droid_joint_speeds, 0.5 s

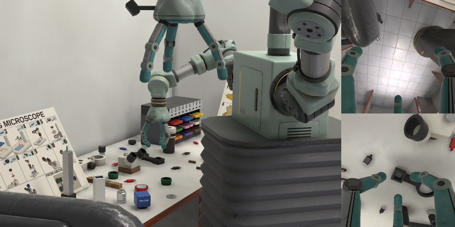R joints 70 108 -94 107 -111 77 -140, 220 -603 84, 2 2 -100, 44 -90 -1, 54, tips 0 -35 147, 30 18 147, -31 18 147. L joints 151 50 -126 75 -119 149 -131, 426 419 506, -1 0 -100, 0 -100 0, 142, tips 0 82 147, 71 -41 147, -71 -41 147. Torso joints 335. Base. Camera 692 1380 638, -25 -95 -21, -97 25 2

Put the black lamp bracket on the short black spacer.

[-0.04, -0.02, -0.06, -0.03, 0.00, -0.10, -0.10, 0.62, 0.000, 0.000, 0.000, 0.000, 0.000, 0.000, 0.000, 0.000, 0.000, 0.00, 0.00, 0.00, 0.00, 0.00, 0.00, 0.00, 0.00, 0.000, 0.000, 0.000, 0.000, 0.000, 0.000, 0.000, 0.000, 0.000, 0.000, 0.000, 0.000, 0.000]
